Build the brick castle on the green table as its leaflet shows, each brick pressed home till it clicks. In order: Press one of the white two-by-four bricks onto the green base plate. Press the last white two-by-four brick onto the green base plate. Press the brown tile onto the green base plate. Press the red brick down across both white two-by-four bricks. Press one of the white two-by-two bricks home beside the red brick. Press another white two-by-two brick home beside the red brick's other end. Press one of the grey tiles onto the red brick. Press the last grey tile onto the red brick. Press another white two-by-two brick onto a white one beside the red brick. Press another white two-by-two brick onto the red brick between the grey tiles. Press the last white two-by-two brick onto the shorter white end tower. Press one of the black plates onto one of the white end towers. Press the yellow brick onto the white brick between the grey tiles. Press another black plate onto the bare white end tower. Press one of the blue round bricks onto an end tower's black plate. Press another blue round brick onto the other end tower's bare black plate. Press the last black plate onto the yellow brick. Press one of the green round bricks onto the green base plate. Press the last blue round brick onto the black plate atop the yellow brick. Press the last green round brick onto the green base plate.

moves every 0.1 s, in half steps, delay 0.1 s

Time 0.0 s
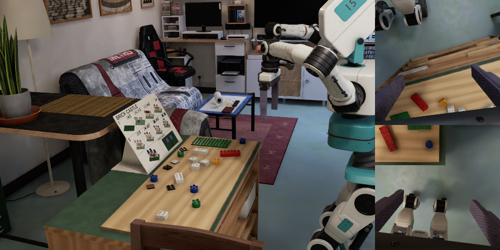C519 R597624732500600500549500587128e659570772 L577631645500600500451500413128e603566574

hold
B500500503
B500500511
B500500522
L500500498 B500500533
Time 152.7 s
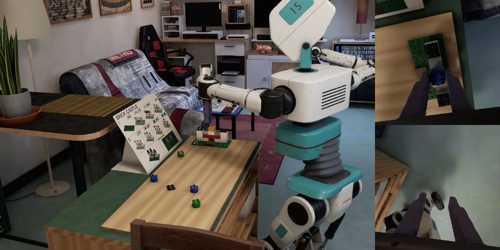C519 R655657760500600500600500501044e724613747 L516672748501600499539500592030e518609673

L470520509500494502500
L488516504
L500510502500500502500
L500504500
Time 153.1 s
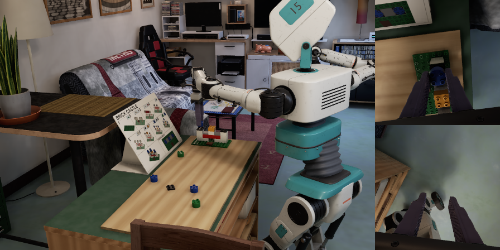C519 R655657760500600500600500501044e724613747 L508676750501600500533500594030e520611676

L500502500
hold
hold
hold
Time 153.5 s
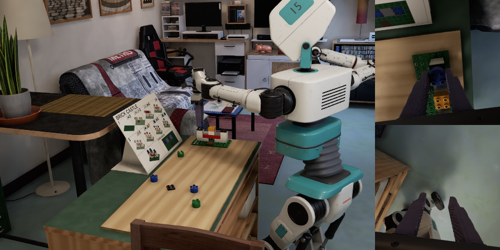C519 R655657760500600500600500501044e724613747 L508677750500600500533500594030e520611676

L500502502
L500504502500498500500
L500506500
L500506500
L498508500
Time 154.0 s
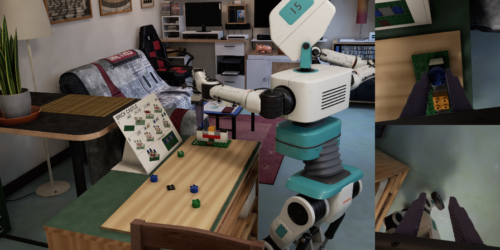C519 R655657760500600500600500501044e724613747 L508678750500600500532500595030e521611676

L500510500
L500512500
L500514500
L500518500
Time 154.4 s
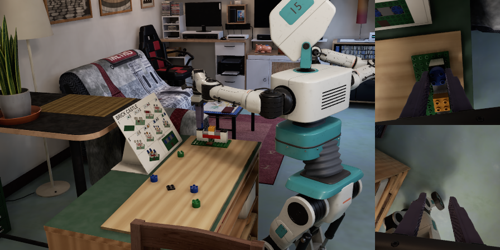C519 R655657760500600500600500501044e724613747 L508679750500600500533500595030e520612676

L500522500
hold
hold
L500510500
L500502500
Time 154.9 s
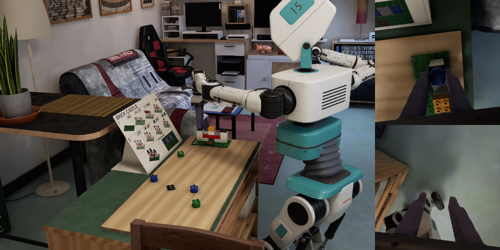C519 R655657760500600500600500501044e724613747 L508680750500600500533500595030e521613676

hold
hold
hold
L502502500500500500514
hold
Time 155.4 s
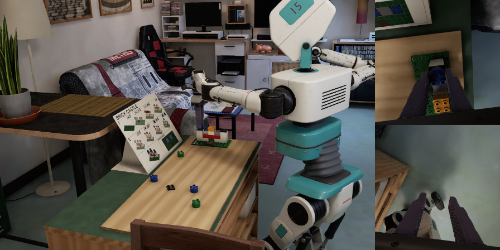C519 R655657760500600500600500501044e724613747 L508680750500600500532500595030e520612676

hold
hold
hold
L500500500
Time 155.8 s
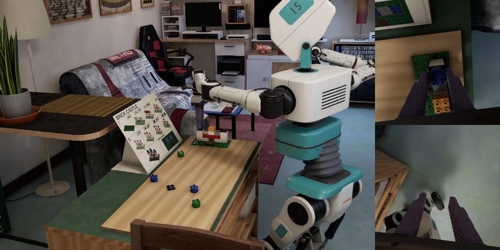C519 R655657760500600500600500501044e724613747 L508680750500600500533500595044e520613676

L498490500
L498472498
L494466486
L483470466
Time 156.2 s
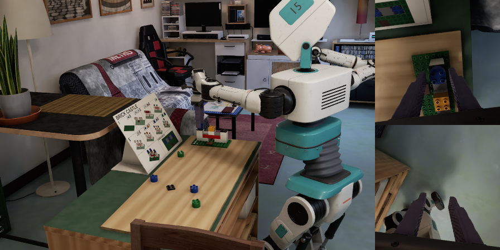C519 R655657760500600500600500501044e724613747 L508677750500600500533500595044e520611676

L470480441
L460490417500502500500
L451496401
L449500395500502498500
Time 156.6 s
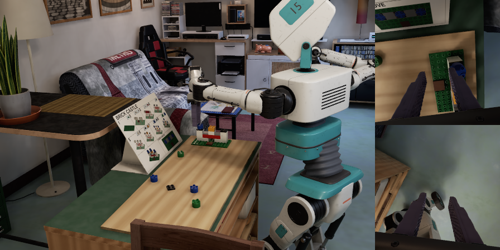C519 R655657760500600500600500501044e724613747 L502673737499600500533500594044e509609662

L447506393
L447514393498502498500
L449518393
L449520391498502500500
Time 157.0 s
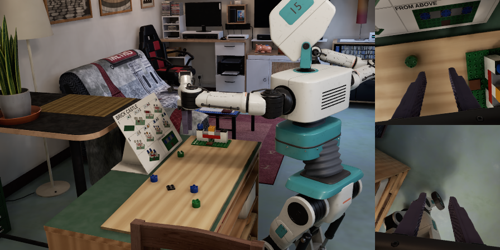C519 R655657760500600500600500501044e724613747 L491674714500600501534500594044e498610639

L447522391
L447524393498502498500
L449526393
L449528393500502500500
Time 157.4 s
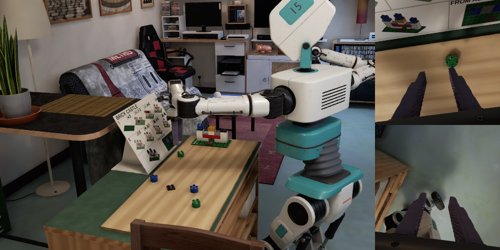C519 R655657760500600500600500501044e724613747 L479679690500600500536500593044e495613617

L447526393500502500500
L447526393498502500500
L447524393498502500500
L449524393
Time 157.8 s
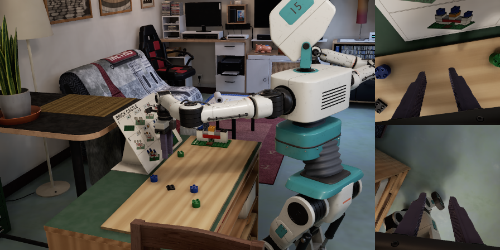C519 R655657760500600500600500501044e724613747 L468685667500600500537500593044e498615598

L453520401500502500500
L460518413
L468512437
L481508464
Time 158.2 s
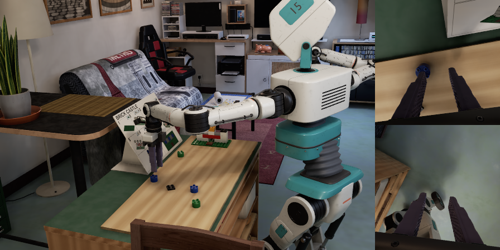C519 R655657760500600500600500501044e724613747 L458689645500600500539499592044e503615585

L492504484
L498502496
hold
hold
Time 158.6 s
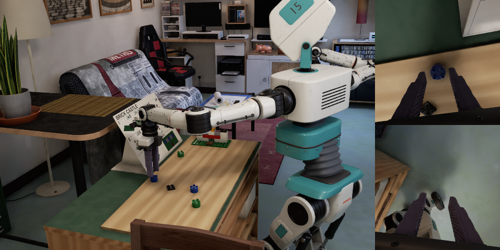C519 R655657760500600500600500501044e724613747 L455690640500600500538500592044e504615583

hold
L502508502
L502518502500502500500
L500528500
L500530500
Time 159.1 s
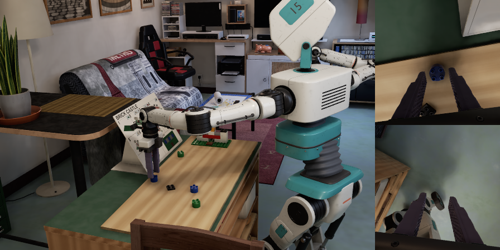C519 R655657760500600500600500501044e724613747 L455693640500600500539500592044e504615584

L500522500
L500510500
hold
hold
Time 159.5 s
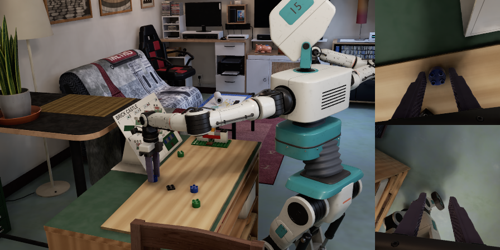C519 R655657760500600500600500501044e724613747 L455697640500600500539500592044e504616584

L498500500500500500460
L498500500500500500460
L500500500500500500460
hold
L500500500500500500469
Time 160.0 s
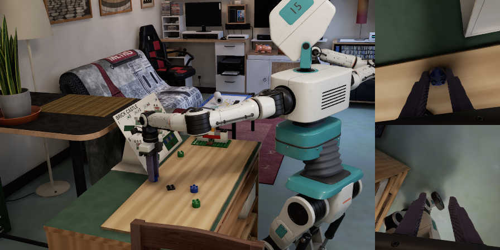C519 R655657760500600500600500501044e724613747 L455697640500600500539500592031e503616584

hold
L500498500
L500490500
L500482500
L502474500
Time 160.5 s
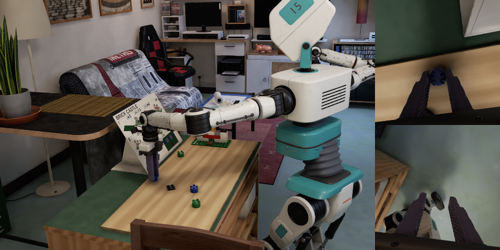C519 R655657760500600500600500501044e724613747 L455696640500600500539500592030e504616584

L506470506
L519470524e498490502
L535474541500498500500e492492510
L556476565e488494518
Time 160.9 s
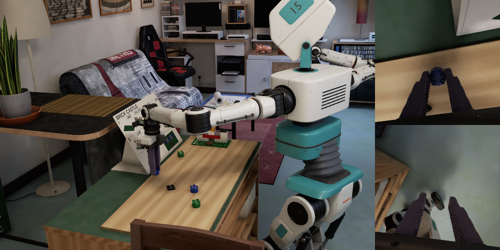C519 R655657760500600500600500501044e724613747 L458689644500600500539500592030e504615584

L570476584e485496532
L577476594500498500500
L581478594
L581480596500498498500
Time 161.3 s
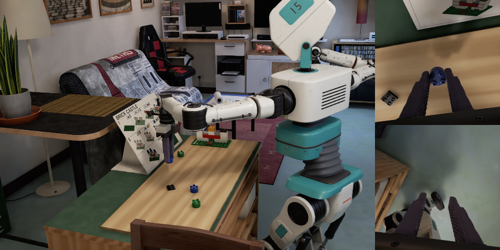C519 R655657760500600500600500501044e724613747 L473684662499600500538501593031e501614590

L581482596
L581484596500498498500e482492577
L581484594e484490582
L581486596502498500500e492494588
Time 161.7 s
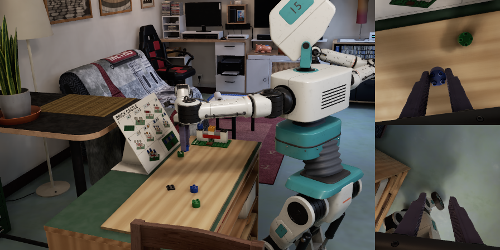C519 R655657760500600500600500501044e724613747 L491680683500600499536501593031e496613606

L581488596e498496592
L581488596e505496598
L581490594500498498500e513496602
L581492594e521494601
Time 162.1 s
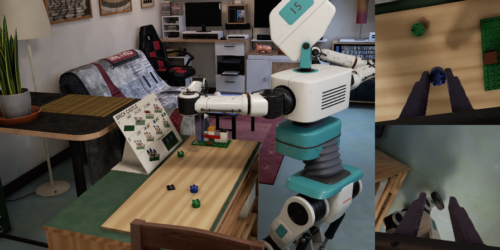C519 R655657760500600500600500501044e724613747 L509677704500600499535501594031e496612628

L579494596502498500500e531492605
L579494596
L578496592502498500500
L570498584
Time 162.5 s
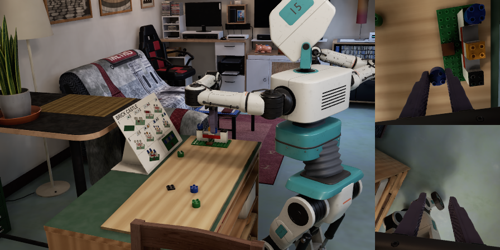C519 R655657760500600500600500501044e724613747 L527676725500600499534501594031e503610651

L560502570502498500500
L539504547
L519506524
L504504508
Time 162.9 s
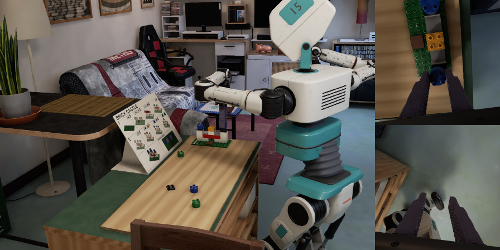C519 R655657760500600500600500501044e724613747 L538676739500600499533500595031e513610667

hold
L500500500
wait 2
L500500500500510500500
L498502500500520502500
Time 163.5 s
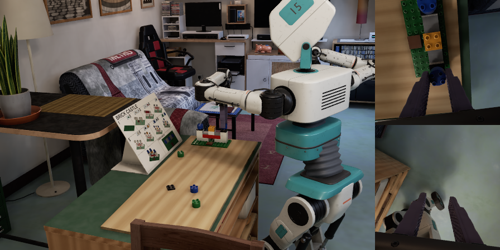C519 R655657760500600500600500501044e724613747 L539677739500600500534500594031e513611668

L498504500500514502500
L500504500
L500504500
L500506500
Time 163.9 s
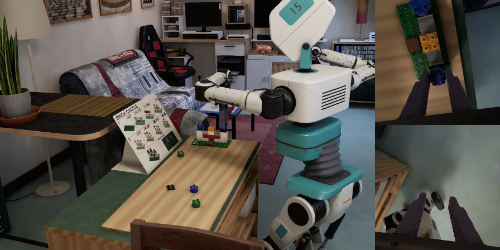C519 R655657760500600500600500501044e724613747 L538677739500600500541500591031e513611668

L500508500
L500510500
L500510500
L500516500
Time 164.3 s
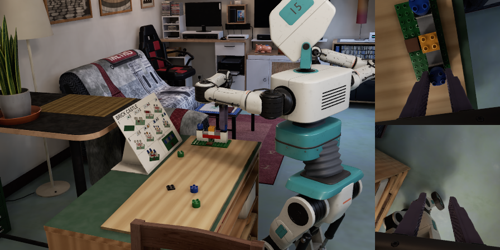C519 R655657760500600500600500501044e724613747 L538679739500600500541500591031e513612668

L500518500
L500518500
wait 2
L500510500
L500502500
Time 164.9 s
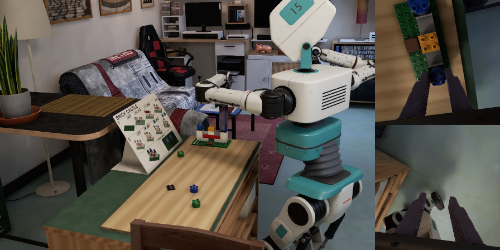C519 R655657760500600500600500501044e724613747 L538679739500600500541500591031e513612668

hold
L500502500500500500500
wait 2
L500502500500500500514
hold
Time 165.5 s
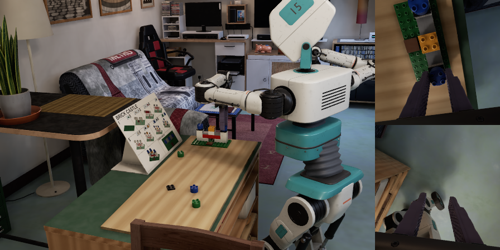C519 R655657760500600500600500501044e724613747 L538679739500600500541500591031e513612668

hold
L500500500
L500490500
L498474498
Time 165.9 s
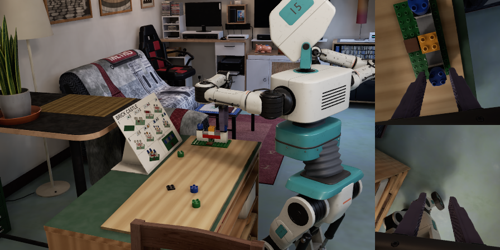C519 R655657760500600500600500501044e724613747 L538680739500600500541500591045e513612668

L492466486500498500500
L483470468500494500500
L471480445500490500500
L456486421500488498500
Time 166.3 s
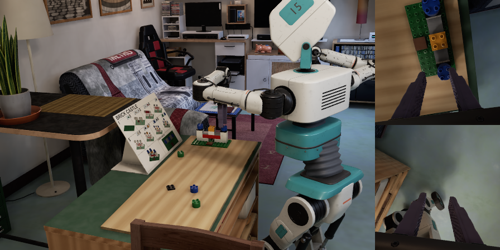C519 R655657760500600500600500501044e724613747 L536673734500600500539500592045e511609665

L447492405498484498500
L443500397498482500500
L443506395498482500500
L443510395498482500500
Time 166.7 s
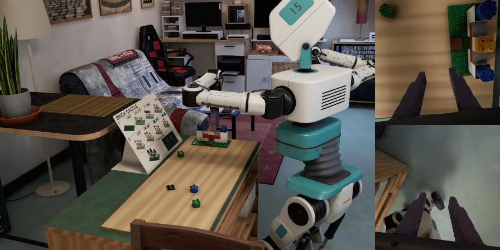C519 R655657760500600500600500501044e724613747 L524672713500600501527499596045e500609645

L443514395498484500500
L441518396498484498500
L441520396498482498500
L443522395498482500500e509504388
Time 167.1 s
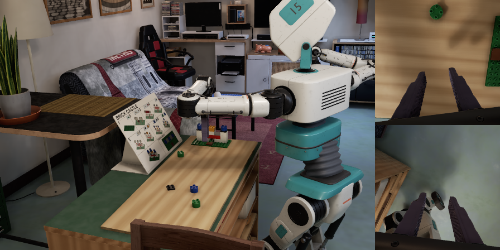C519 R655657760500600500600500501044e724613747 L511675690500600501514499599045e495611620

L445524397498482500500
L443524397498482500500
L443526395498484500500
L443526395498484500500
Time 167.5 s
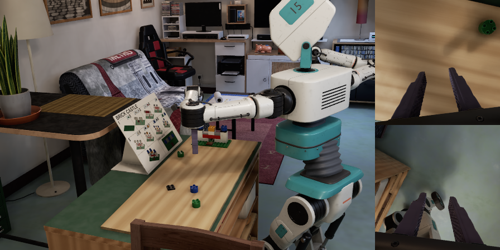C519 R655657760500600500600500501044e724613747 L499680667500600501501499600045e499613595

L443524397498482500500
L441524398498482500500
L443522397500484502500
L443520397500484502500
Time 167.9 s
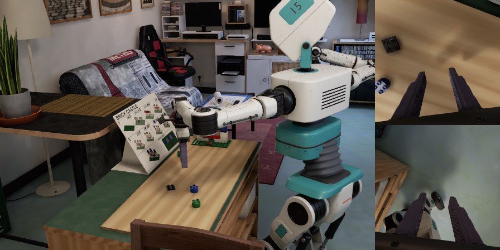C519 R655657760500600500600500501044e724613747 L486686644501600500488500599045e509613575

L447518403498484500500
L454516417498486500500e529500465
L466512441500490500500e521504477
L481506466500494502500e510502488
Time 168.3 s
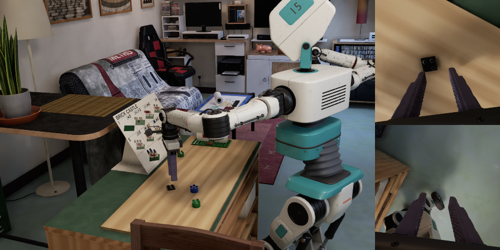C519 R655657760500600500600500501044e724613747 L475690625501600500477500597045e518612564

L492502484498496502500e504498496
L498502494e500500500
hold
hold
